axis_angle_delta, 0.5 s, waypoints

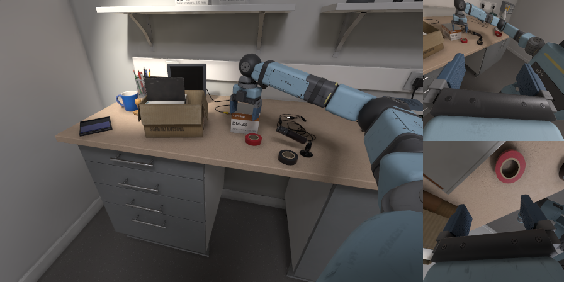R 566 -621 1107, 1 3 -100, -99 -14 -2, 89. L 546 32 1360, -33 -94 -8, -94 32 13, 94. Camera 134 -60 1411, 63 -57 -53, -67 -74 0

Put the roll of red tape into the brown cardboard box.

right position: -3.9 -3.0 -5.2; rotation: -0.06 0.08 0.99 9.0
left position: 0.0 0.0 0.0
